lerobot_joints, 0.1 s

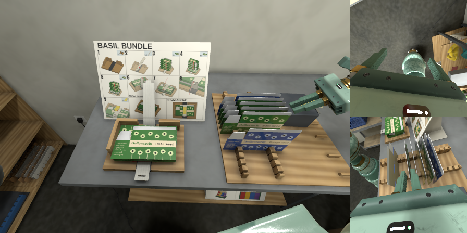R joints 101 95 -112 84 -61 89 -126, 375 -477 164, 23 75 -62, 96 -29 0, 13. L joints 66 8 78 95 60 141 70, 310 585 102, -6 -5 -100, 67 -74 0, 110. Torso joints 354. Base. Head -15 50. Camera 135 -20 536, 62 -17 -77, -26 -97 0
{"right_j1.pos": 101.4, "right_j2.pos": 94.8, "right_j3.pos": -111.6, "right_j4.pos": 84.5, "right_j5.pos": -61.1, "right_j6.pos": 89.4, "right_j7.pos": -125.9, "right_grip.pos": 12, "left_j1.pos": 66.5, "left_j2.pos": 8.4, "left_j3.pos": 78.1, "left_j4.pos": 95.3, "left_j5.pos": 60.2, "left_j6.pos": 141.4, "left_j7.pos": 69.5, "left_grip.pos": 100, "t1.pos": 353.9, "forward.pos": 0.0, "left.pos": 0.0, "turn_left.pos": 0.0, "pan.pos": -15.0, "tilt.pos": 50.0}

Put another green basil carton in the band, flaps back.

{"right_j1.pos": 101.2, "right_j2.pos": 94.6, "right_j3.pos": -111.6, "right_j4.pos": 83.9, "right_j5.pos": -61.1, "right_j6.pos": 89.6, "right_j7.pos": -126.4, "right_grip.pos": 12, "left_j1.pos": 66.5, "left_j2.pos": 8.4, "left_j3.pos": 78.1, "left_j4.pos": 95.4, "left_j5.pos": 60.2, "left_j6.pos": 141.4, "left_j7.pos": 69.5, "left_grip.pos": 100, "t1.pos": 353.9, "forward.pos": -0.1, "left.pos": 0.0, "turn_left.pos": 0.0, "pan.pos": -14.9, "tilt.pos": 50.0}
